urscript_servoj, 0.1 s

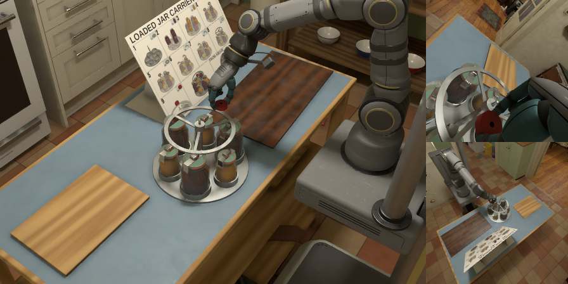R joints -11 4 -1 115 43 49 -85, 420 161 1001, -1 -1 -100, 36 93 -1, 16, tips 13 19 104, 13 57 105, 5 38 53. Torso joints 536. Base. Camera -148 986 1816, 42 -59 -69, -81 -59 0
servoj([-0.1849, 0.0785, -0.0106, 2.0121, 0.7484, 0.8482, -1.4822])
rq_move(205)
set_thumb([0.013, 0.019, 0.104])
set_index([0.013, 0.057, 0.105])
set_middle([0.005, 0.038, 0.053])
set_torso([0.536])
set_base([0.000, 0.000, 0.0000])

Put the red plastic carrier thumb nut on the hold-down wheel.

servoj([-0.2535, 0.2032, 0.0399, 1.8764, 0.7274, 0.7784, -1.3735])
rq_move(253)
set_thumb([0.014, 0.035, 0.100])
set_index([0.015, 0.041, 0.100])
set_middle([0.005, 0.037, 0.054])
set_base([0.000, 0.000, 0.0001])
